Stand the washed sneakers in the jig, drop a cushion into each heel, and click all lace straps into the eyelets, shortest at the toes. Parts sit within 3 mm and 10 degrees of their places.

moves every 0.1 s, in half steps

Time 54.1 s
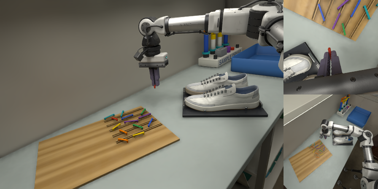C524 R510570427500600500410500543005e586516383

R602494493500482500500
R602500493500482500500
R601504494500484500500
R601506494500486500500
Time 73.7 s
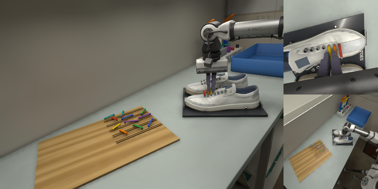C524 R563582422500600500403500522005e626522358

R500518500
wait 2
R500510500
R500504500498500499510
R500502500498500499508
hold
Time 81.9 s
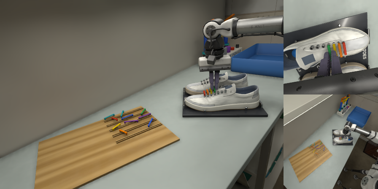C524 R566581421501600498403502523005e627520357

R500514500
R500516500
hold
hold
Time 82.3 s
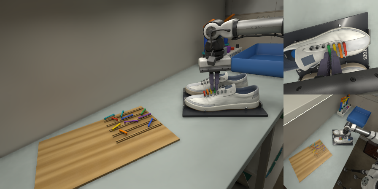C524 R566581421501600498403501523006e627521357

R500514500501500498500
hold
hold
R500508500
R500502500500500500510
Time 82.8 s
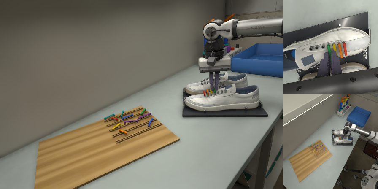C524 R566582421502600499403502523005e627521357

R500502500500500500508
hold
hold
R498502499
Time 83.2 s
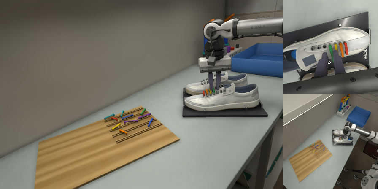C524 R566581421502600499403502523015e627521357

hold
R500498500
R500488500
R497474501
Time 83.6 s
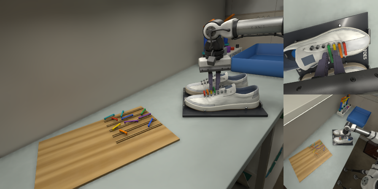C524 R566581421502600499403502523013e627520357

R483464500
R462460503500500500506
R432468504
R407476504500498500500
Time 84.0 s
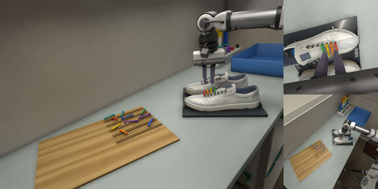C524 R558573422501600499403502523019e623516361

R396482506500496500500
R393486507
R395492505499496502500
R395496505501494503500
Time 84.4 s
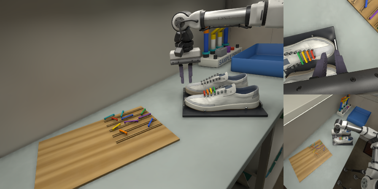C524 R536570423502600498402502520019e608514372

R395498505
R393498507502496501500
R393498507502494501500
R395502505502494501500
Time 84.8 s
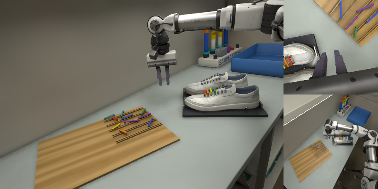C524 R513570425501600499401501517019e591514381

R395506505502494501500
R395510505501494503500
R396514506
R397522505502496501500
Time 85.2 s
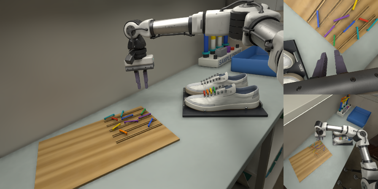C524 R491571426500600499401500513019e572516386

R400532504502496501500
R405544505502496501500
R418560507
R434574503499498502500
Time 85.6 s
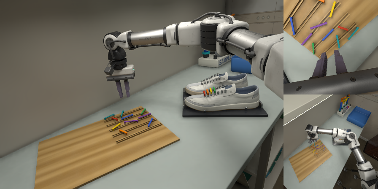C524 R471581427500600500401500510019e552521387

R460574502
R482560502502498501500
R494534501
hold
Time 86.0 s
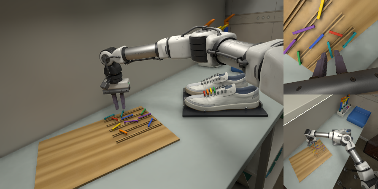C524 R465593427499600500400499509019e546528387

hold
hold
R502508501
R502518501498502499500
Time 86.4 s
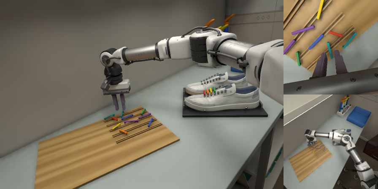C524 R465594427499600500400499509019e546528387

R502524501
R502524501
R503520499501500498500
R501514498
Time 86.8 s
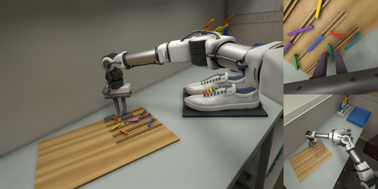C524 R466599427500600500401500510019e546530387

R498508499
hold
hold
R500500500500500500481
hold
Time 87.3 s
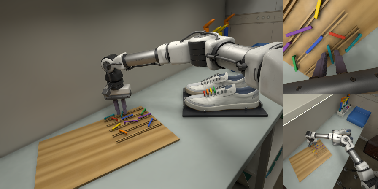C524 R466599427501600500401501510019e545531387

hold
hold
hold
hold
R500496500
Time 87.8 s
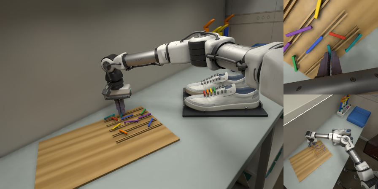C524 R466599427501600500401501510005e545531387

R500486500
R503468499
R512440501
R524414500
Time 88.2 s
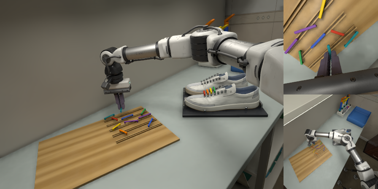C524 R467590427500600500401500510005e547527387

R548408497500502500500
R571418495
R591436495500504500500
R604452494497504501500e601480494
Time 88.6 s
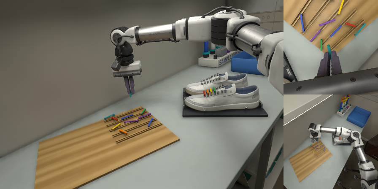C524 R483574426500600500401500512005e562517387

R612468492497504501500
R614478493500504500500
R617486493500506500500
R617494493498506499500
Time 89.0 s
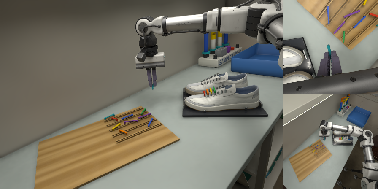C524 R507570425499600500401499516005e585515383

R617498493498506499500
R615500492
R615502492500504500500
R617502493500504500500
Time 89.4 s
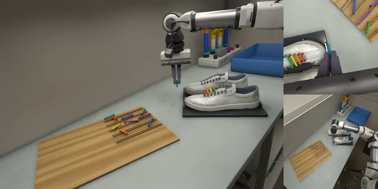C524 R532570423499600500402499519005e605515374

R617504493498504499500
R617504493498504499500
R614506493500504500500
R611508494
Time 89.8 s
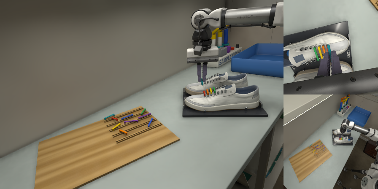C524 R556571421499600500402499522005e622516362

R594514494500502500500
R571520495
R538522497
R513522499
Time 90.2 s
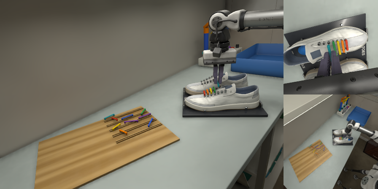C524 R569575420499600500403499522005e630519353

R500518500
R497512501
R499506502
R500502500
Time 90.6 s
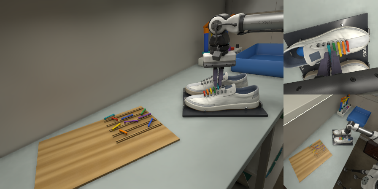C524 R569577420499600500403499522005e630520354

hold
hold
R502504501499500497500
R502508501498500496500
R501510503
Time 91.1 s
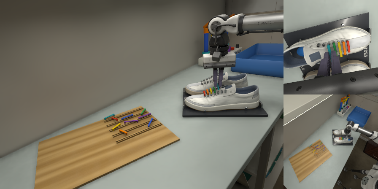C524 R569578420500600500403500522005e630520354

R499510502
R500512500
R498512499
R500512500
